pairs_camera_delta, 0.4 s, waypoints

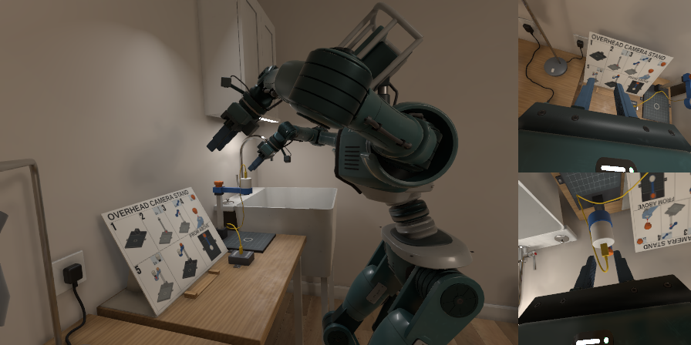R -26 -21 1117, -66 69 29, -29 12 -95, 33. L -109 -69 677, -68 68 27, 27 -12 96, 36. Base. Camera 1169, -5 -99 -11

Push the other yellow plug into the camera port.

R: position x=+41 y=-45 z=-18 grip=+27 | L: position x=+0 y=+0 z=+0 | base forward=+0 left=+0 turn_left=+0.0
